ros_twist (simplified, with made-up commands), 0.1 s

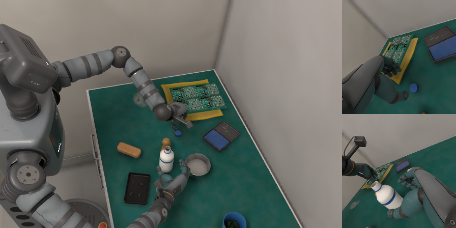R 482 11 86, -19 92 -34, 98 20 1, 75, tips 15 2 125, 21 91 126, 4 92 126, -12 93 122, -27 93 108. L 541 222 82, 8 9 -99, -58 -81 -12, 51, tips 16 -14 124, 21 -80 125, 4 -79 125, -12 -80 122, -28 -82 110. Camera 355 -599 1143, 11 63 -77, 99 -10 7

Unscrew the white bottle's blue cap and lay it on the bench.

right_twist: {linear: {x: 0.024, y: -0.130, z: 0.089}, angular: {x: 0.00, y: 0.00, z: 0.00}}
right_gripper: {position: 0.075}
right_thumb: {thumb_x: 0.000, thumb_y: 0.000, thumb_z: 0.000}
right_index: {index_x: 0.000, index_y: 0.000, index_z: 0.000}
right_middle: {middle_x: 0.000, middle_y: 0.000, middle_z: 0.000}
right_ring: {ring_x: 0.000, ring_y: 0.000, ring_z: 0.000}
right_little: {little_x: 0.000, little_y: 0.000, little_z: 0.000}
left_twist: {linear: {x: -0.012, y: 0.056, z: 0.100}, angular: {x: 0.18, y: -0.12, z: -0.38}}
left_gripper: {position: 0.051}
left_thumb: {thumb_x: 0.000, thumb_y: 0.000, thumb_z: 0.000}
left_index: {index_x: 0.000, index_y: 0.000, index_z: 0.000}
left_middle: {middle_x: 0.000, middle_y: 0.000, middle_z: 0.000}
left_ring: {ring_x: 0.000, ring_y: 0.000, ring_z: 0.000}
left_little: {little_x: 0.000, little_y: 0.000, little_z: 0.000}
